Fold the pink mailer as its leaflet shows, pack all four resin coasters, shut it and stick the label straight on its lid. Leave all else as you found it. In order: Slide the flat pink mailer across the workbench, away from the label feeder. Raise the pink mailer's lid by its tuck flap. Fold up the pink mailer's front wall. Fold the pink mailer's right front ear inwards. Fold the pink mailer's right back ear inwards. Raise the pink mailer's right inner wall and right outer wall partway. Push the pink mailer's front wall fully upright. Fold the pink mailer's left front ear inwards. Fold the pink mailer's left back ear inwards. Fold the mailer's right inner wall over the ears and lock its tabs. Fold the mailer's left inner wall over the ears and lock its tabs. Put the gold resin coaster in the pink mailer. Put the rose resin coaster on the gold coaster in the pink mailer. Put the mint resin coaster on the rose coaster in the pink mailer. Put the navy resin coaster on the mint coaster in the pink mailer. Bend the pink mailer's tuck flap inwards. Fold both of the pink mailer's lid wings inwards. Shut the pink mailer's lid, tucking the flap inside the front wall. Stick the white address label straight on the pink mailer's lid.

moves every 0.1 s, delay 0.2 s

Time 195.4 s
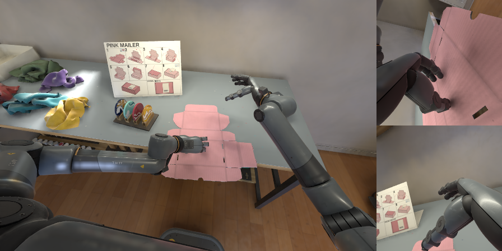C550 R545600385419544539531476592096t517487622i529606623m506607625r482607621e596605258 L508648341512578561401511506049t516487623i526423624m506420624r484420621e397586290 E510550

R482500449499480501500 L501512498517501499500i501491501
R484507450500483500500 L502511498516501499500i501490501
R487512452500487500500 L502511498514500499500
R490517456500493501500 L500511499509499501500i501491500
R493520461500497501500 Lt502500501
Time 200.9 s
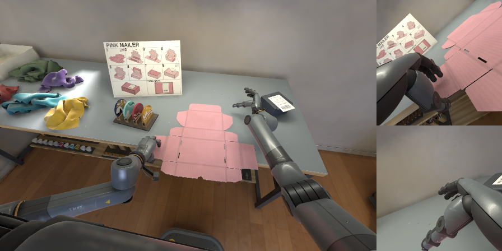C551 R571636412441540570564470571096t517487622i529606623m506608625r482607621e574606275 L462649335505595530483531406050t516487623i527420625m506420625r484420621e381587252 E510550

L499486502
L501489507
L503496514
L503499512
L501500505
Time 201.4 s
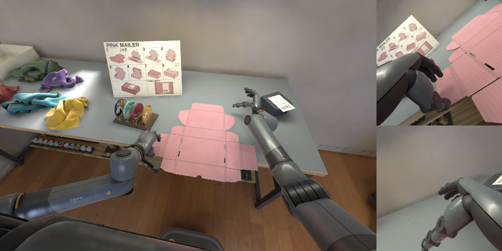C551 R571636412441540570564470571096t517487622i529606623m506608625r482607621e574606275 L462645340506595530483531406050t516487623i527420625m506420625r484420621e381586255 E510550

hold
hold
hold
hold
R499504500 L500502500
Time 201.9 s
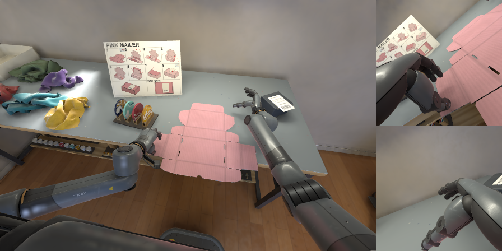C551 R571636412441540570564470571096t517487622i529606623m506608625r482607621e574606275 L463645342505595530483531406050t516487623i527420625m506420625r484420621e382587257 E510550

R498508500 L500504499500499500500
R497509501500499500500 L500504499
R497508501 L500504500
L500504500
R500502500 L500504500
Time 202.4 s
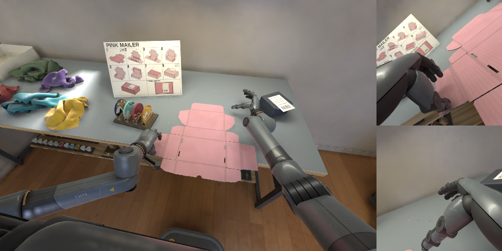C551 R569639412440540569563470572096t517487622i529606623m506608625r482607621e575604276 L463646342505595530484531406050t516487623i527420625m506420625r484420621e383588257 E510550

L500505500
L501505500t501500500
hold
hold
hold
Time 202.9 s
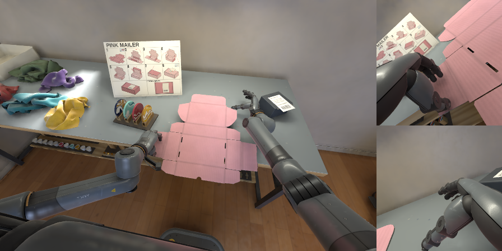C551 R569640412440540569563470572096t517487622i529606623m506608625r482607621e575603277 L463648342505595530484531406050t516486623i527420625m506420625r484420621e383590256 E510550

R483500502
R467501505
R460502507
R463502506
R477501504
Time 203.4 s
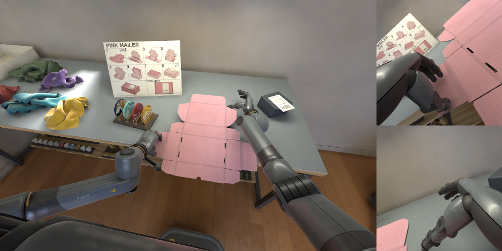C551 R560640414440540569563470572096t517487622i529606623m506608625r482607621e569605277 L463648342505595530484531406050t517486623i527420625m506420625r484420621e383590256 E510550

hold
R500500500
Lt500500501
L502499500501502501500
L512490499502514505500e495485514
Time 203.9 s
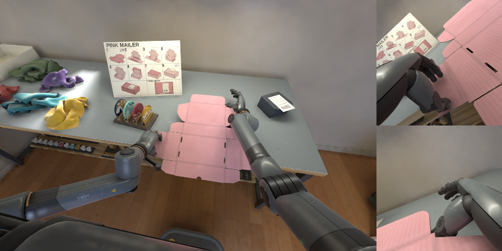C551 R552640415440540569563470572096t517487622i529606623m506608625r482607621e560605279 L463648342505595530484531406050t517487623i527420625m506420625r484420621e383590256 E510550

L525482499502528509500
L534485500502534512500
L538493500502535512500t500500499
L540498500502536512500
L540501501502536512500
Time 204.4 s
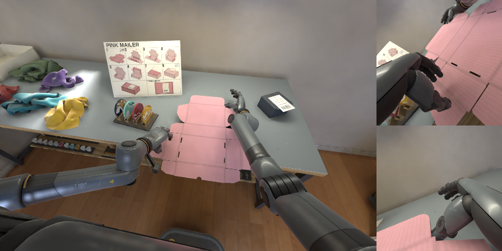C551 R552640415440540569563470572096t517487622i529606623m506608625r482607621e560605279 L475643341504595532444528422050t517487624i527420625m506420625r484420621e382582265 E510550

L541502501502536512500e519479550
L541502501502536512500e524474553
L541501501502535512500e532469555
L538502501502533511500e537465552
L523506501501521507500
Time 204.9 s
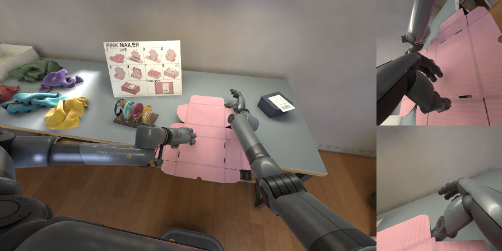C551 R552640415440540569563470572096t517487622i529606623m506608625r482607621e560604279 L497644341505594533404513477050t517487623i527420625m506420625r484420621e390572290 E510550

L508511500
L500514499
R498497499 L499513499
R497488498 L499511499
R497477496499499500500
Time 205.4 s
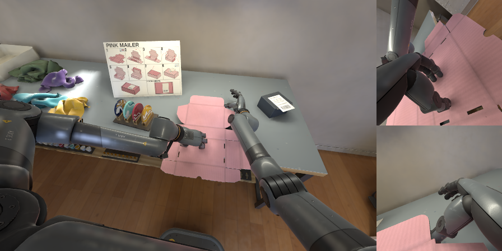C551 R552640415440540569563470572096t516487622i529606623m506608625r482607621e561605279 L506648342506594534400506502050t517487623i527420624m506420625r484420621e402566305 E510550

R497463491498497500500 L498508499i500499501
R496452485497495500500t502500500e497517480 L497508499500500502500
R495449478497494501500e513516477 L498509498503500501500
R494452473497492501500t503499500e531513478 L498509498506500501500
R490457469497486501500e551504481 L498510497511500500500i500498501
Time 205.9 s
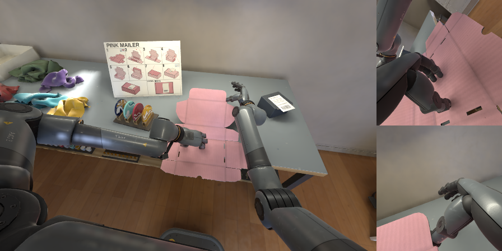C551 R551622409436542565559472576096t516488622i529606623m506608625r482607621e557611272 L507648342507593535400507503050t517487623i526421624m506420625r484420621e402567304 E510550

R485462466497479501500e560494485 L499510496515500500500
R482469461498477501500 L498510495517500499500i500497501
R482474456499478500500e540493482 L499510496518500499500i500496500
R483480452499479500500e532495479 L499510496517500499500i501494500
R482485450500479500500e528495478 L499510497517500499500
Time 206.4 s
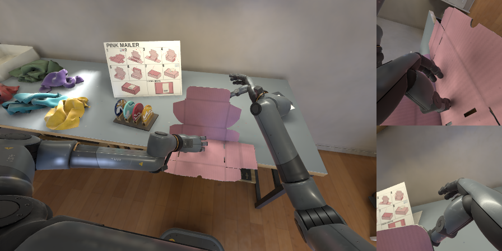C551 R543602389420544541533476591096t518487622i529606623m506608625r482607621e580612262 L506648341511581558401510505049t517487623i526423625m506420625r484420621e397581294 E510550

R483494448500479500500e524496477 L500510497517500499500i501493501
R483501447500479501500 L501509497517500499500
R485507448499482501500 L502508498517500499500t501499501i501493501
R487513451499487501500t500498499 L501508498515500499500i501493500
R490517455500493501500 L499508499509500500500
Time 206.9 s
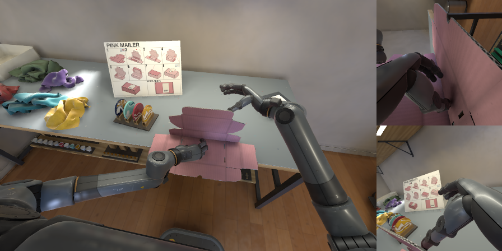C551 R533597359411544509498476597096t518488622i529606623m506608625r482607621e594611249 L506649340514557581401513508050t516487623i526421625m506420625r484420621e397600273 E510550

R493520459500497500500
R495521466t499498499 L499506500
R497518477
R503502502
R510484528 L500505500498500502500
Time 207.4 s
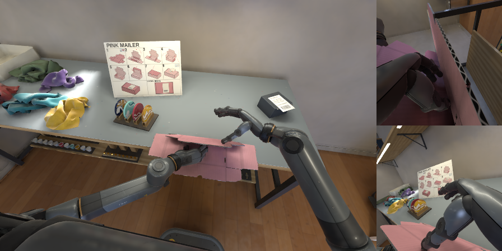C551 R528607336410544501489476597096t518487622i529606623m506608625r482607621e596614229 L506649340514546587401514509050t516486624i527419625m506420625r484420621e402610258 E510550

R520475548 L500504502490500503500t502501499
R529476559t499500500 L499503504480499504500
R539483559t499501500 L496503506473499506500i500497500
R546491553t500502500 L495504507469499507500
R552497538 L495505507467498507500i500500501
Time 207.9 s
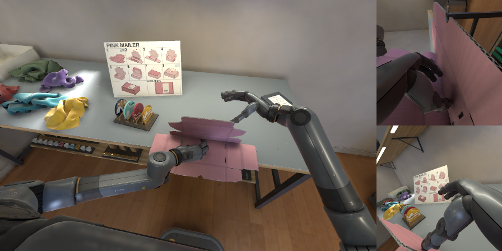C551 R538598356410544500488477597096t517487621i529606623m506608625r482607621e598610244 L507648340514562577401513507050t517486623i527418625m506420625r484420621e398601273 E510550

R551500523t500499501 L495506506469498507500
R532501510t500499501 L495507504480498505500t501502501i500503501
R511500503t500499500 L495508501i500504500
Li500505500
R497500501 Li499506500
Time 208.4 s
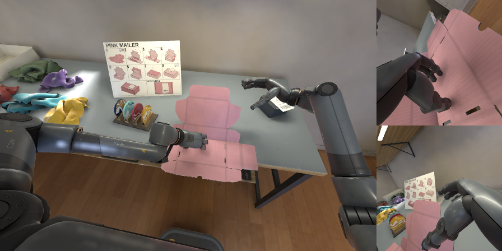C551 R559596370410544500489477597096t517487622i529606623m506608625r482607621e599601260 L507648341508591541400507504052t517486623i527415625m506420625r484420621e399571301 E510550

Li499508500
Lt501503500i499509500
Li499510499
R500501500 Lt501503500i499511499
Li499511499
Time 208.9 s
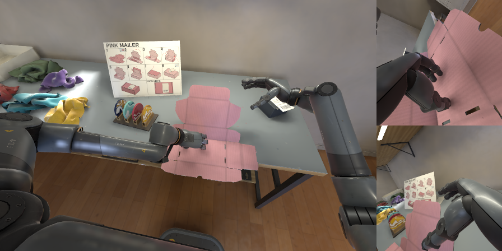C551 R559596370410544500489477597096t517488622i529606623m506608625r482607621e599601260 L507648341508591541400507503051t517486624i527415625m506420625r484420621e400571301 E510550

R500500501 Lt501503500i499510499
Li499510499
hold
Li499509500
hold
Lt502503500
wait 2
Lt501501501
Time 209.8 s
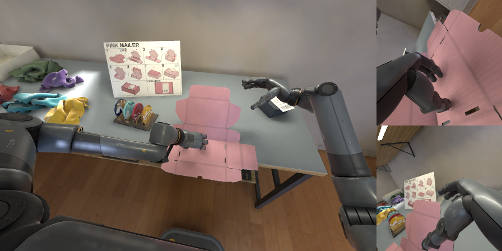C551 R559596370410544500489477597096t517488622i529606623m506608625r482607621e599601260 L507648341508591541400508503051t517488624i526421625m506420625r484420621e400571302 E510550

hold
Lt501500501
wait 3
Lt501501500
hold
Lt501500499i499506500
hold
hold
Lt501500500
Li499506499
Li500505499
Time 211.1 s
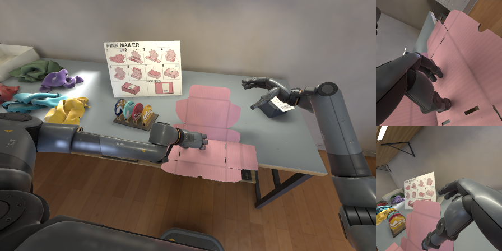C551 R559596370410544500489477597096t517488622i529606623m506608625r482607621e599601260 L507648341508591541400508503050t517487623i526421625m506420625r484420621e400571302 E510550

hold
Lt501500500
hold
hold
hold
hold
Li500505500
Lt500499501
hold
hold
Li500505500
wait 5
Lt500501500i500504501
Lt500501499
hold
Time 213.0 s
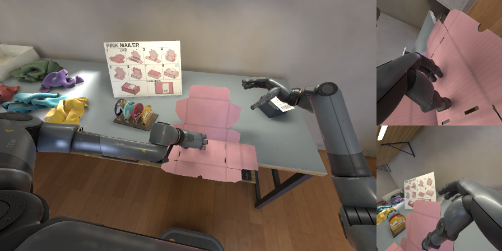C551 R559596370410544500489477597096t517488622i529606623m506608625r482607621e599601260 L507648341507591541400507503049t517486624i527420625m506420625r484420621e400571302 E510550

L496509501i500504500
hold
hold
Li500503499
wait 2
Lt500500501
hold
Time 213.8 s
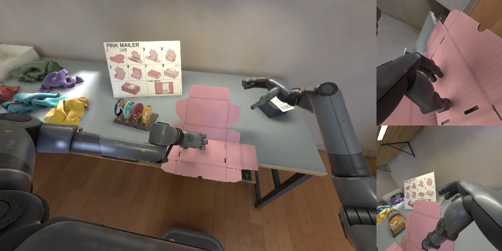C551 R559596370410544500489477597096t517488622i529606623m506608625r482607621e599601260 L507648341508591541400508503050t517487623i527420625m506420625r484420621e400571301 E510550

hold
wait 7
Li500503501
hold
hold
hold
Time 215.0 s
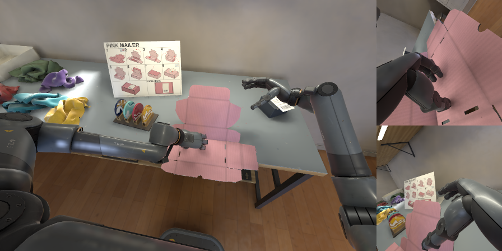C551 R559596370410544500489477597096t517488622i529606623m506608625r482607621e599601260 L507648341508591541400507503050t517487624i527420625m506420625r484420621e400571302 E510550

Li500503500
hold
Lt500500499
hold
Li500502499
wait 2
Lt500501501
hold
Li500503501
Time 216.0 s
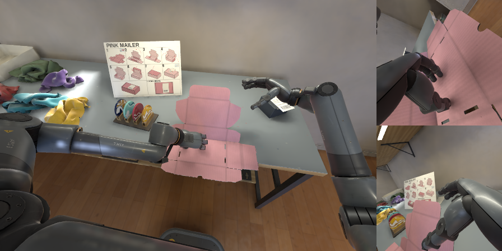C551 R559596370410544500489477597096t517488622i529606623m506608625r482607621e599601260 L507648341508591541400507503050t517486623i527420624m506420625r484420621e400571301 E510550

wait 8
Lt500502500
hold
hold
Li500502500
hold
hold
hold
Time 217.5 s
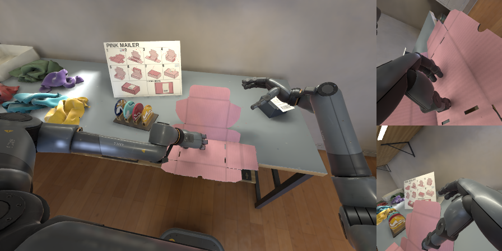C551 R559596370410544500489477597096t517488622i529606623m506608625r482607621e599601260 L507648341508591541400507503050t517486624i527420625m506420625r484420621e400571301 E510550

Lt501501500
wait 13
Li500501500
hold
hold
hold
Re506495499 Li500502500
Re516487497
Re521481496
Re521478497
Re519477498
R498506495501501496500t500512502i499490502m500495500r500496500e520479491 L497505501
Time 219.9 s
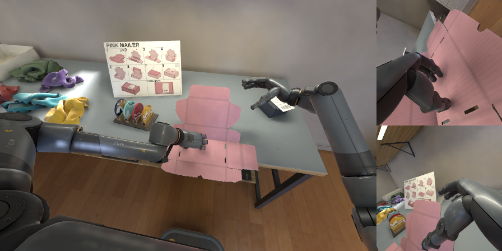C551 R559596370410544500489477597096t517488622i529606623m506608625r482607621e605596259 L507648341508591541400507503050t517486624i527420624m506420625r484420621e400571302 E510550

R492518478502503485500t500517502i499485502m500489500r501490500e524481473 L497497501
R487528463503504476500t500518502i499485501m500488500r501488500e527479461 L501492502496499502500t501501500
R484529458504504474500t500514500i499488500m500488500r501488500 L513492506487499503500e524467528
R484528460505504475500t500513500i499489500m500488500r501488500 L521497510480500504500t500499500i500499500
R487525467504503480500t500513500i499488500m500488500r501488500 L522499512482500503500t499499500
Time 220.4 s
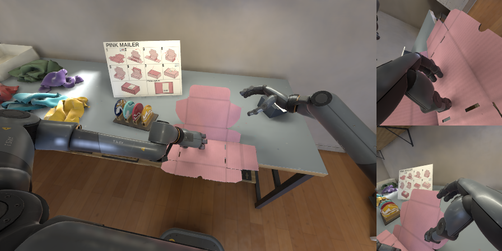C551 R557604361421561505488476596076t517503624i528592625m506598625r483598621e617585248 L506647341506592538400506502050t517487624i526421625m506420625r484420621e400568302 E510550

R491517479502501487500t500514500i499489500m500488500r501488500 L515500508488499502500
R495506491i499488500m500488500r501488500
Rt500502500i500495500m500488500r501488500
Rt500501500i499495500m500493500r500495500
Rt500502500m500495500r500495500
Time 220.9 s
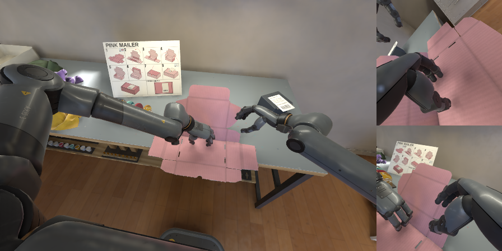C551 R552615347444582512485475596038t517522624i526574625m506579625r485579621e622579237 L515647344502599514400502502050t517487624i527421625m506420625r484420621e417552316 E510550

Rt500504499i500495499m500499499r500497500 L501500500
R499503496500500498500t500502500i500499500m500497500r500497500 L503500501498500500500
R494510486502501491500t501508498i500495499m500497499 L507500504494500501500
R490520475503503484500t500499500i500501500m500499500 L510501506492499501500
R486528465504504478500m500499500 L508504503e517492506
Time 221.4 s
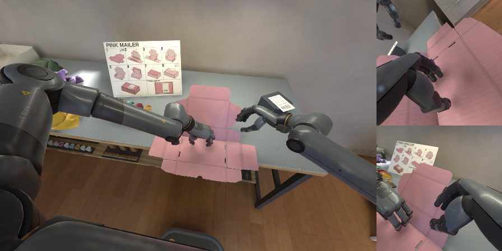C551 R552616347445583512484476596028t517525623i525568624m506571624r485570621e622579236 L515647344502599513400502502050t517487624i527421625m506420625r484420621e418551316 E510550

R483533459504504474500 L502509500
R481534457505505472500 L499510500
R480531459505504477500 L498510500
R477521465506501488500 L498509500
R475514470508499498500
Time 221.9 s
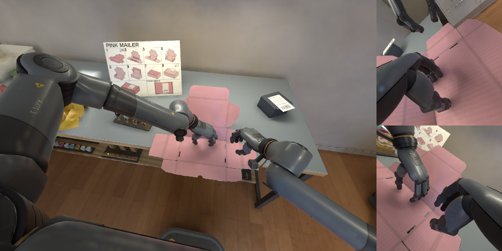C551 R546631329484596522482476595027t517525623i526569624m506569624r485570621e614596224 L518649345502600506400502501050t517487624i527421624m506420625r484420621e426548320 E510550

R474511471512498503500e478512457 Li500499501
R473510470515497504500e472508449 Lr500499500
R473509469515497504500 Li500498501
R475510473514497503500
R481511482511497503500
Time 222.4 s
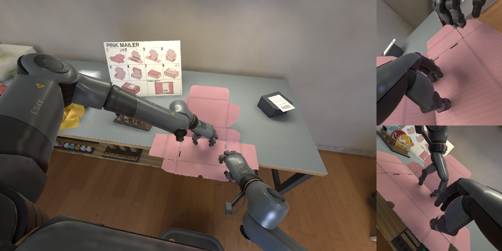C551 R533638311490591540480459589028t517524623i526569624m506569624r485570621e601605203 L519649346502600506400502501050t516487624i526421625m506420625r484420621e426548320 E510550

R485511490508498503500 Lt501499500i500497501
R487512493505498502500e469501480
R487514493505498501500e520498512
R486519498509498502500e546501538 Li500496500
R486525504513498504500
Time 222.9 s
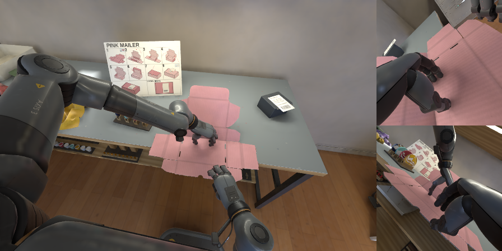C550 R522643302485581556480442579028t517524623i526569624m506569624r485570621e579606181 L519649346503600506400503501049t517487624i526421625m506420625r484420621e426548320 E510550

R489520505510498503500
hold
hold
Li500496500
R500500501500500501500
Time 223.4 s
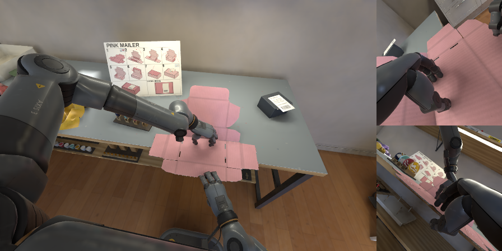C551 R516651302481571568480429568028t517524623i526569624m506569624r485570621e593608197 L519649346502600506400502501050t517487623i526421625m506420625r484419621e426548320 E510550

hold
R501501508 Li500496501
R503500526
R502496535
R498489522
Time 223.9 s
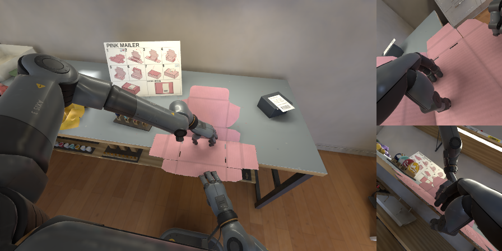C550 R516651303480571568480429568028t517524623i526569624m506569624r485570621e593609198 L519650346502600506400502501050t517486623i527420624m506420625r484420621e426549320 E510550

R494482506
R493478503e480505485 Li500495501
R493479508t500503500
R495482514t501506500
R497485518501500500500t501509499
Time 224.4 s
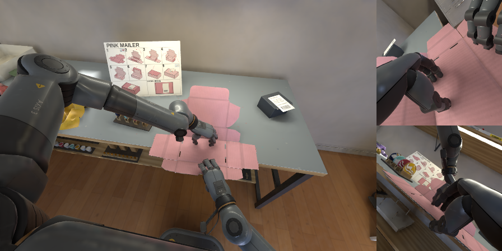C550 R514645313480571568480429568032t516520624i526569624m506569624r485570621e586613198 L519649346503600506400502501050t517487623i526421625m506420625r484420621e426548320 E510550

R499488519504500501500t501511499
R500490519506500502500t501512499 Li501494500
R503493520507500502500t501513498
R504496521507500502500t501513498
R504499520507500502500t501513498 Lt501500501
